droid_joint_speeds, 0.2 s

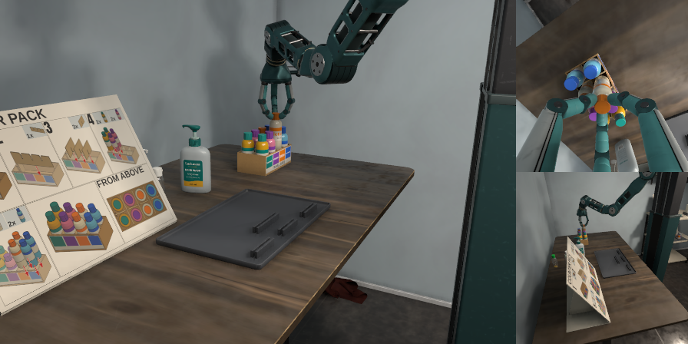R joints 41 36 76 -16 -75 -157, 470 -388 162, -2 -1 -100, -42 91 0, 19, tips 0 -17 152, 16 9 152, -15 9 152. Torso joints 699. Base. Camera 3 1009 398, 34 -90 -27, -94 -35 1

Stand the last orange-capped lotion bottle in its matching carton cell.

[0.00, -0.08, -0.34, -0.04, 0.40, 0.12, 0.97, 0.000, 0.000, 0.000, 0.000, 0.000, 0.000, 0.000, 0.000, 0.000, 0.000, 0.000, 0.000, 0.00]
